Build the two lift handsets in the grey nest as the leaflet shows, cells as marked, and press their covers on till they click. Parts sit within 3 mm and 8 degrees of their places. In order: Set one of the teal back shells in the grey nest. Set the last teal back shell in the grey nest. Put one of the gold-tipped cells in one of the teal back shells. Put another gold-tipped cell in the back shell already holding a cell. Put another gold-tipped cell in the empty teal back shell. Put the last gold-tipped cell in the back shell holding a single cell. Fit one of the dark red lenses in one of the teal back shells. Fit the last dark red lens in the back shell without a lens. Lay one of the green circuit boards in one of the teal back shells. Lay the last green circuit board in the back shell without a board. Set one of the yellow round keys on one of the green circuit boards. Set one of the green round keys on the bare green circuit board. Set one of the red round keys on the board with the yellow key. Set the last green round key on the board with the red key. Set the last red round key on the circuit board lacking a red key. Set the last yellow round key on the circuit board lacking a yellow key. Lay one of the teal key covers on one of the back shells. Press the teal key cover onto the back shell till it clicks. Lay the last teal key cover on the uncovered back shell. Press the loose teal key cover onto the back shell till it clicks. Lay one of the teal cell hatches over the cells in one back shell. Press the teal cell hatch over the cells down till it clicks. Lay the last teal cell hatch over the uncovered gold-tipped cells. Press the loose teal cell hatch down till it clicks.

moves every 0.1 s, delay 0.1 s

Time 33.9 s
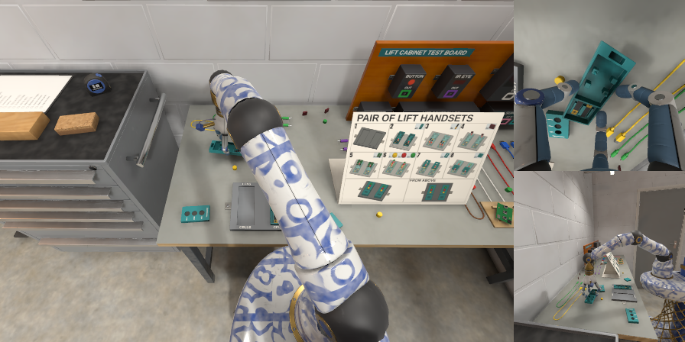C555 R478667397499600501517499598057t500459644i527520642m472520643e500574325

R517499450499539500500
R516499453499540499500
R516499454499540499500
R516500454499539500500
R516500453499539500500
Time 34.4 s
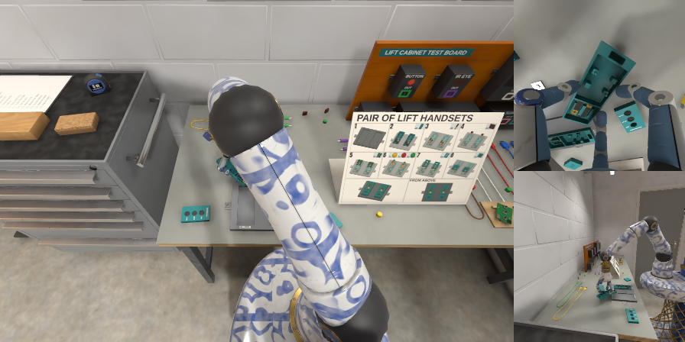C555 R487666372499600501577500564057t500459644i527520642m472520643e498555307

R516500452499537500500
R516500453499534500500
R514504459498526500500
R510508469498516500500
R505511483499508499500
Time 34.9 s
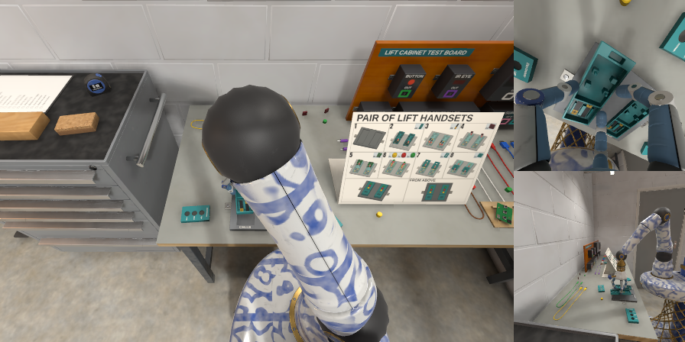C555 R494667348498600501600502506057t500459644i527520642m472520643e500545292

R502511493
R501507499
hold
hold
hold
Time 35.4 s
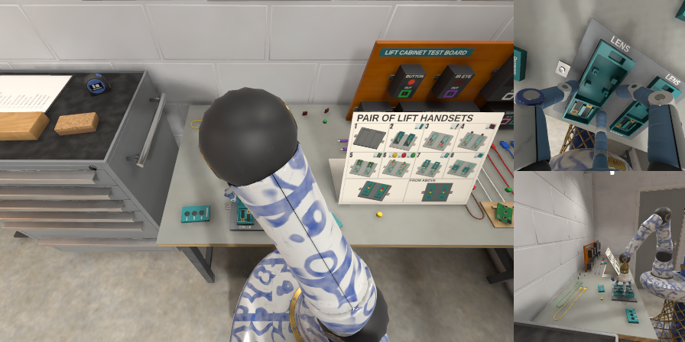C555 R496671343498600501600502499057t500459644i527520642m472520643e499546292

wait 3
R499500500500500499500
R499500500500500496500
R498500500500500494500
R498500500500500493500
R499500501500500494500
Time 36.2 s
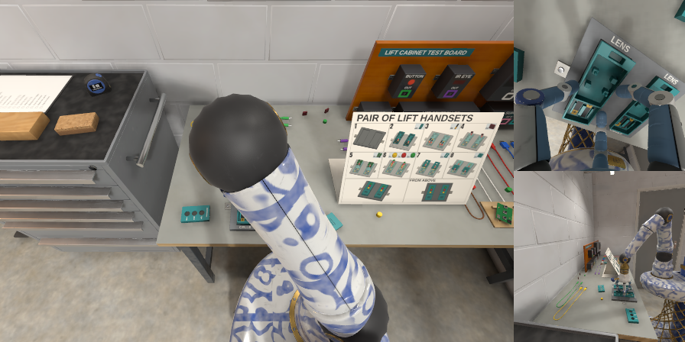C555 R496672343503600501600497499057t500459644i527520642m472520643e496547290

R500501501
R500502500
R500503499
hold
R500502500
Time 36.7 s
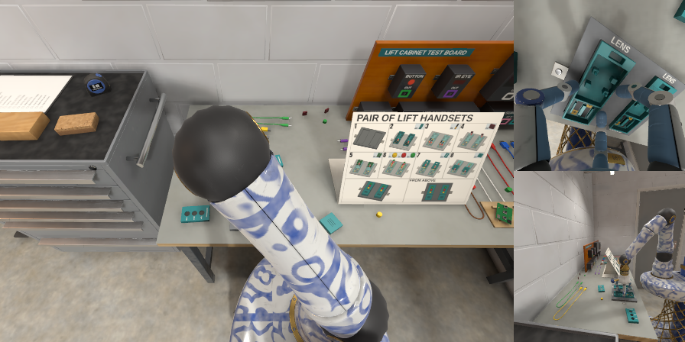C555 R495672343509600501600491499057t500459644i527520642m472520643e492549289

R501502500
R500502500
R500502500
R500502500
hold
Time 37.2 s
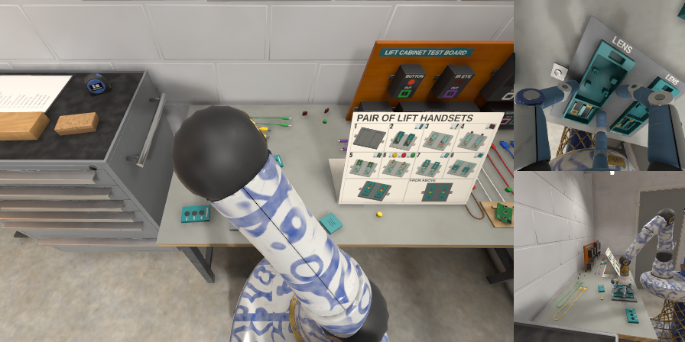C555 R495674343509600501600491499057t500459644i527520642m472520643e492550290

R500501500
R500500500
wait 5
Rt500506499i498496499m502496499
R500499500t500501500i500499500m500499500
Rt500499501i501500501m499500501
Rt500499502i501501502m499501502
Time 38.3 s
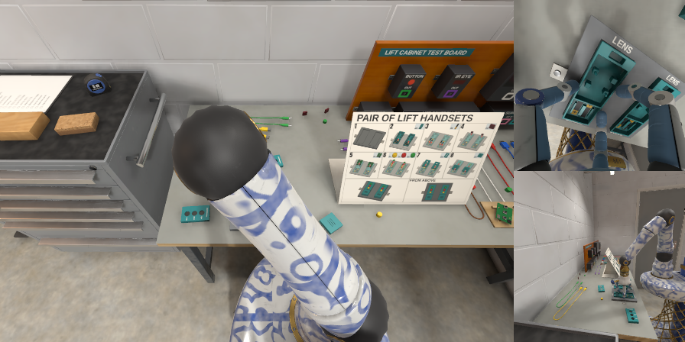C555 R495674343509600501600491499057t500458644i527520642m472520643e492550290

Rt500498502i502501503m498501503
Rt500497501i502501503m498501502
Rt500494501i507503503m494502502
Rt500493501i509502501m492502501
Rt500493501i509502500m491502500
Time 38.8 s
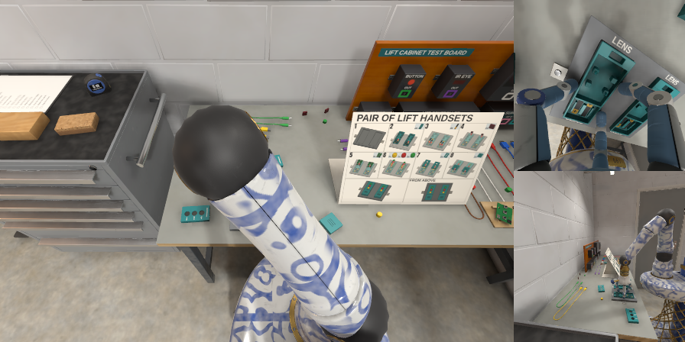C555 R495674343508600501600492499066t500456646i533523647m468522646e492549290

Rt500493501i506501500m493501500
Ri504500500
hold
Rt500495500
R500501500m499500500
hold
R500500500t500498501
R500498500
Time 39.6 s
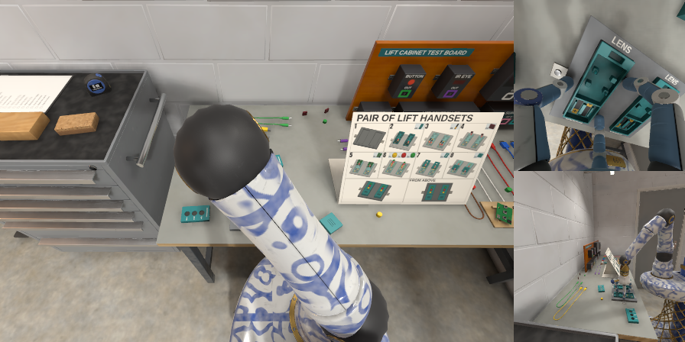C555 R495673343508600501600492499080t500449646i541523646m459524647e493549290

R500492500t500500501
R505487500t500503499i497498499m503498499
R521485499500502500500t500509498i492495493m508495493
R537488498500503500500t500511495i491495491m509495491
R549492498500503501500t500512491i495497494m505497494
